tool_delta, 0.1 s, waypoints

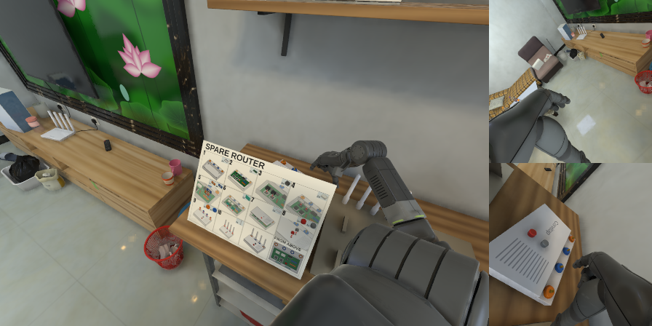R 316 545 550, 14 98 10, -59 0 81, 72, tips 15 -12 123, 16 105 124, 6 44 74, -10 40 66, -22 39 59. L -511 214 -121, 0 100 0, 76 0 -65, 96, tips 15 12 123, 21 -106 124, 4 -106 125, -13 -107 122, -28 -104 102. Base. Head -39 40. Camera 639, 1 66 75, 100 -1 0

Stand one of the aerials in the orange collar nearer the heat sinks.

R494497474500499501488t500509502i499487502m500500499r500501500l500500500 L500500500500500500500 B500500500 E503499
